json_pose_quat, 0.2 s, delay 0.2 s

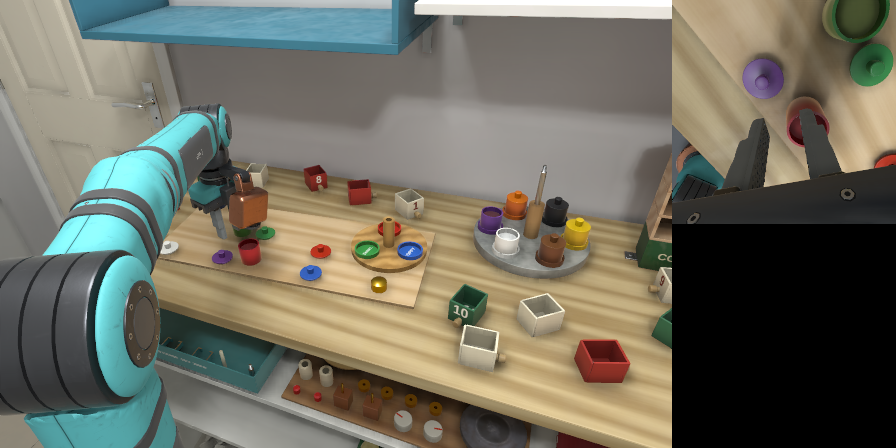R 629 75 92, 0 -1 -100, 81 -58 0, 28. Camera -154 -244 641, 82 10 -57, 8 -100 -6
{"arm": {"position": [0.629, 0.075, 0.092], "rotation": [0.004, 0.890, 0.456, -0.003], "gripper": 0.028}}

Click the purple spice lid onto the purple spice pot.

{"arm": {"position": [0.631, 0.105, 0.072], "rotation": [-0.001, 0.891, 0.454, 0.001]}}
